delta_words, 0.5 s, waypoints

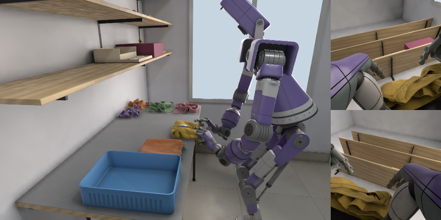R 191 557 1286, -96 14 -26, -14 -99 -4, 54, tips 15 0 124, 15 94 125, 6 44 74, -10 40 66. L 163 556 1162, -77 14 62, 11 99 -9, 54, tips 15 1 125, 15 -94 126, 6 -43 74, -10 -40 66. Base. Camera 569, -1 32 95, 100 3 0

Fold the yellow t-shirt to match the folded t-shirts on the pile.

R right 5 up 8 near 2 tipaway 1 tipright 3 close 22t501519500i501483500m500500498r500501497 L right 6 up 8 tipnear 3 tipright 3 close 12t500489500i500509501m500500498r500500498 B500500500
